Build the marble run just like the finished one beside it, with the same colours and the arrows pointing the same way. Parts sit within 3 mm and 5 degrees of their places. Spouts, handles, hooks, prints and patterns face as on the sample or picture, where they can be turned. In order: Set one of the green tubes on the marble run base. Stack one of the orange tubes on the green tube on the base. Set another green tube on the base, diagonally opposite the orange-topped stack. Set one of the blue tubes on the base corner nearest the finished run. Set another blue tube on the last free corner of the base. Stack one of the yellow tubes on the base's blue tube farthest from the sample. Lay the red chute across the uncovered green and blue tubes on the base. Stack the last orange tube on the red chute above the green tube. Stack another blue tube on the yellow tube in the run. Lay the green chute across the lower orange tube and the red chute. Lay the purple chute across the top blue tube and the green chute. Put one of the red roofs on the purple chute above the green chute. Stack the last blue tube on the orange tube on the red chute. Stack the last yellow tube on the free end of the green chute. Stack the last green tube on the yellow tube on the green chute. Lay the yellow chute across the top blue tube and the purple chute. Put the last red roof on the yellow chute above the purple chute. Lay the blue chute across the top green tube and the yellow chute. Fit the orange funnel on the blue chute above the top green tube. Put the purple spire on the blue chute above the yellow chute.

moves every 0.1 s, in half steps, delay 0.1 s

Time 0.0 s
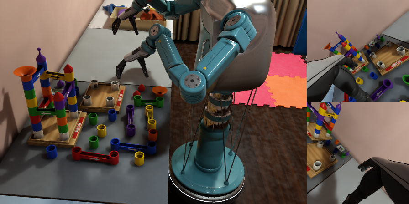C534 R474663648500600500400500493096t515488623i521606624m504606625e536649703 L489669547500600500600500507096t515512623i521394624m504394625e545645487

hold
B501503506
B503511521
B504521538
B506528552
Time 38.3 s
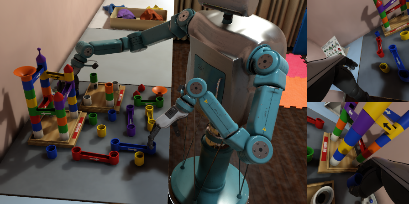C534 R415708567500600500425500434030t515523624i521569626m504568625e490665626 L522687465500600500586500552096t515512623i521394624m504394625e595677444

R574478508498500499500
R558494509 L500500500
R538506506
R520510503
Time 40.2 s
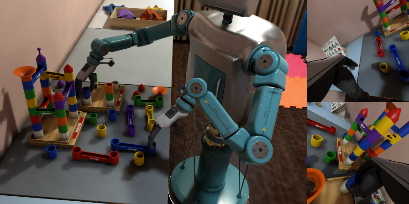C534 R432707569502600499425500434030t515523624i521569626m504568625e497665640 L522687465500600500586500552096t515512623i521394624m504394625e595678444

hold
R502508501t501520495i499486496
R502514501t503531490i499479493m501491497
R500520503t503534488i499477492m501490497
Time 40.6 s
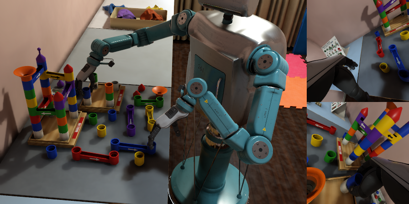C534 R432708569501600499425500434030t515523624i521568625m504568625e497665640 L522687465500600500586500552096t515512623i521394624m504394625e595678444

R500526503
R500526503
R502526504
hold
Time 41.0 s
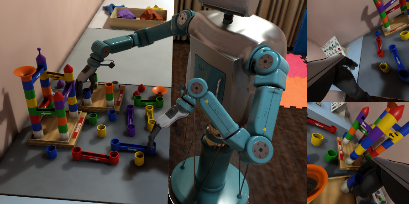C534 R433709569501600498425499434029t515523624i521568625m504567625e498666640 L523687465500600500586500552096t515512623i521394624m504394625e595678444

hold
R500512503t502526492i499483495m500492498
R500502500t501509498i500494498m500497499
R500500500t500499500i500501500m500501500
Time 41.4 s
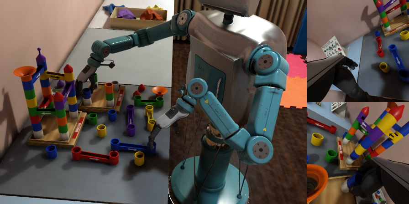C534 R433709569501600499425500434030t515523624i521568625m504568625e498666640 L522687465500600500585500552096t515512623i521394624m504394625e596678444

Rt500499500
Rt500499500i500502500m500502500
Rt500498500i500502500m500502500
Rt500495500i500505500m500506500
R500498500t500490500i500511500m500512500
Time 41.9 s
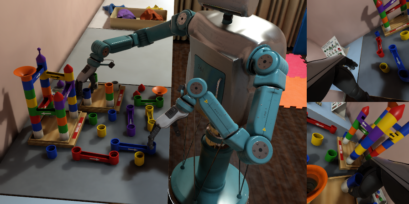C534 R433709569501600499425500434036t515520624i521571625m504571625e498666640 L522687465500600500586500552096t515512623i521394624m504394625e595678444

R498480499i500511500m500511500
R497458500
R495442506500506500500i500503500
R490438513500514500500
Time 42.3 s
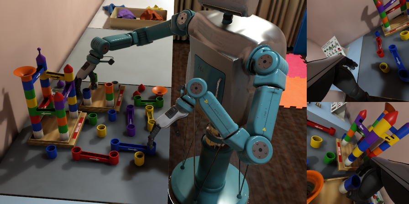C534 R432704569502600499425501434056t515511624i521583625m504582625e497664640 L522687465500600500586500552096t515512623i521394624m504394625e595678444

R486452519500524500500
R482472521500532500500
R480486523500536500500
R482490521500538500500
